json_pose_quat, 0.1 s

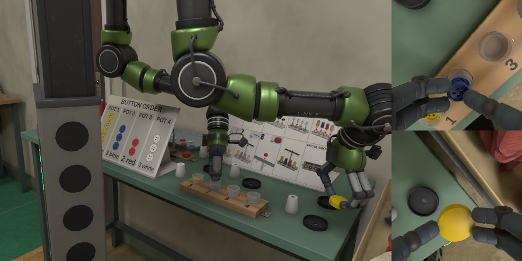R 402 -365 92, 0 -4 -100, -17 -98 4, 33, tips 0 -27 129, 12 24 131, -12 24 130. L 266 -59 48, 3 4 -100, -49 -87 -5, 12, tips 0 15 129, 12 -14 130, -12 -14 130. Base. Camera -186 -779 429, 45 85 -27, 89 -46 3
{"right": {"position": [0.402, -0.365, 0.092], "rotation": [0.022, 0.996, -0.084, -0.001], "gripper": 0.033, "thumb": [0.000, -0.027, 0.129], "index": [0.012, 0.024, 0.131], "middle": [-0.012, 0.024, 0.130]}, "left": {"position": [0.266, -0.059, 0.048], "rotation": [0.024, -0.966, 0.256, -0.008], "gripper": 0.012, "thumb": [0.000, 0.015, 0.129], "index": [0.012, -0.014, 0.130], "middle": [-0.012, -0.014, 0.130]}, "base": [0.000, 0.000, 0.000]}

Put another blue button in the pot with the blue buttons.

{"right": {"gripper": 0.018, "thumb": [0.000, -0.022, 0.127], "index": [0.012, 0.019, 0.129], "middle": [-0.012, 0.018, 0.127]}, "left": {"position": [0.266, -0.061, 0.048], "rotation": [0.020, -0.966, 0.256, -0.007], "gripper": 0.000, "thumb": [0.000, 0.011, 0.127], "index": [0.012, -0.010, 0.128], "middle": [-0.012, -0.010, 0.128]}}
